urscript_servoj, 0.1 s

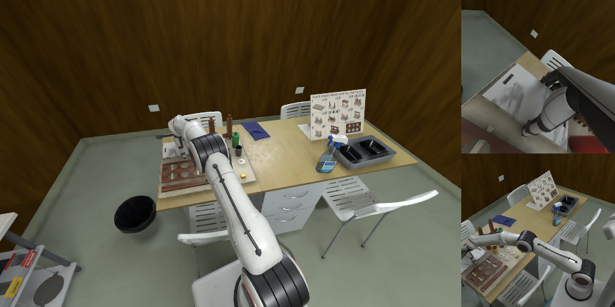R joints -4 63 53 -26 34 15, 911 54 32, -1 -2 -100, 99 -14 -1, 135, tips 22 0 179, 30 156 173, 6 156 174, -18 153 172, -40 148 145. Torso joints 473. Base. Head -24 43. Camera 20 123 794, 66 -29 -69, -40 -91 0
servoj([-0.0776, 1.0957, 0.9247, -0.4460, 0.5973, 0.2655])
rq_move(2)
set_thumb([0.022, 0.000, 0.179])
set_index([0.030, 0.156, 0.173])
set_middle([0.006, 0.156, 0.174])
set_ring([-0.018, 0.153, 0.172])
set_little([-0.040, 0.148, 0.145])
set_torso([0.473])
set_base([0.000, 0.000, 0.0000])
set_head([-0.4166, 0.7588])

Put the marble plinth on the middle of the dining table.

servoj([-0.0778, 1.0732, 0.9269, -0.4363, 0.6313, 0.2409])
rq_move(30)
set_thumb([0.023, 0.056, 0.175])
set_index([0.029, 0.120, 0.180])
set_middle([0.006, 0.137, 0.176])
set_ring([-0.017, 0.140, 0.175])
set_base([0.000, 0.000, -0.0003])
set_head([-0.4182, 0.7586])
